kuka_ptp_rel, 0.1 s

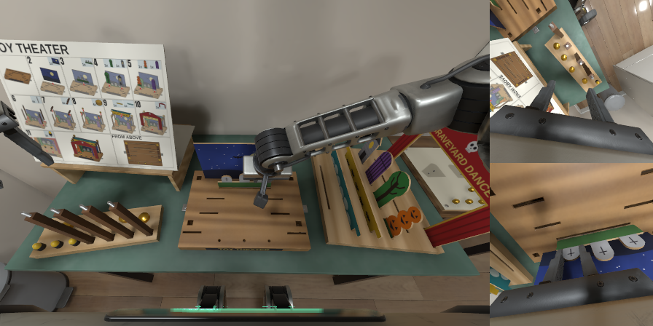R joints 88 22 -114 113 -121 70 -80, 400 -51 85, 30 0 -95, 1 100 0, 29. L joints 119 93 -100 127 -80 105 -99, 290 374 283, 0 0 -100, -71 71 0, 60. Torso joints 419. Base. Head 0 52. Camera 115 0 525, 61 0 -79, 0 -100 0

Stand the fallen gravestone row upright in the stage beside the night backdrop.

R: PTP_REL {A1 -0.19, A2 -0.06, A3 -0.12, A4 -0.14, A5 -0.22, A6 -0.11, A7 0.05}
R: GRIP(0.0)
